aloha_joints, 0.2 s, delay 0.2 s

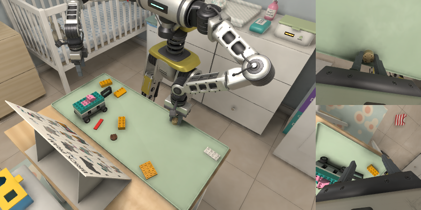R joints 74 57 -92 110 -104 79 -86, 400 -245 113, 0 0 -100, -64 -77 0, 76. L joints 72 71 -121 130 -130 60 84, 243 273 25, 0 0 -100, 21 -98 0, 30. Torso joints 459. Base. Camera 789 657 787, -52 -48 -71, -71 71 4
[1.261, 1.247, -2.116, 2.277, -2.265, 1.046, 1.463, 0.28, 1.293, 0.999, -1.607, 1.925, -1.811, 1.374, -1.495, 0.69, 0.459, 0.000, 0.000, 0.000]

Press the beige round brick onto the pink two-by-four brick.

[1.349, 1.137, -2.015, 2.311, -2.109, 1.179, 1.454, 0.19, 1.293, 0.999, -1.607, 1.924, -1.811, 1.374, -1.496, 0.69, 0.459, 0.000, 0.000, 0.000]
